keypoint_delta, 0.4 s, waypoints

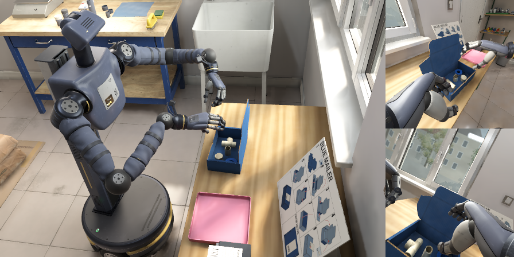R 6 999 1153, 59 78 20, 80 -59 -9, 71, tips 15 4 125, 21 89 125, 4 91 125, -12 88 121, -27 91 109. L -6 1005 1340, -41 81 -41, -75 -4 66, 32, tips 15 -23 124, 21 -70 125, 4 -71 125, -12 -71 122, -27 -73 109. Base. Camera 1961, -6 65 75, 100 9 0

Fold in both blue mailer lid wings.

R520486543537484485503492463t500506500i500493500m500492500r500493500l500493500 L537492503518500470534492478t500500500i500500500r500500500l500501500 B500500500
